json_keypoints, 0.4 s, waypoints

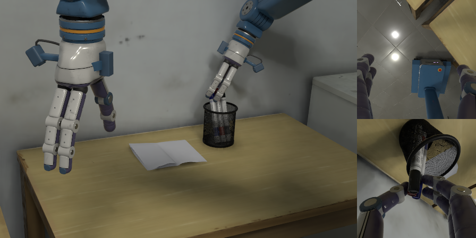R 669 -471 871, 34 39 -86, -34 90 27, 15, tips 0 -16 145, 12 15 147, -12 16 147. L 659 225 1013, 0 0 -100, 0 -100 0, 126, tips 0 75 145, 12 -74 147, -12 -74 147. Camera 299 863 1330, 31 -88 -36, -94 -34 4
{"right": {"points": [628.3, -518.4, 973.5, 675.1, -487.0, 866.2, 663.2, -455.9, 875.7], "thumb": [0.0, -16.1, 145.4], "index": [11.5, 15.3, 147.1], "middle": [-11.5, 16.1, 146.8]}, "left": {"points": [659.5, 225.1, 1133.2, 659.0, 151.8, 1013.3, 659.2, 297.9, 1013.1], "thumb": [0.0, 75.2, 145.4], "index": [11.5, -74.1, 146.5], "middle": [-11.5, -74.1, 146.5]}}

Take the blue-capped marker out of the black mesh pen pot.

{"right": {"points": [628.3, -518.6, 973.4, 673.7, -483.6, 867.1, 664.5, -459.6, 874.5], "thumb": [0.0, -14.9, 145.7], "index": [11.5, 12.8, 146.3], "middle": [-11.5, 6.8, 146.9]}, "left": {"points": [659.5, 225.0, 1133.3, 659.2, 151.7, 1013.4, 659.4, 297.8, 1013.1]}}
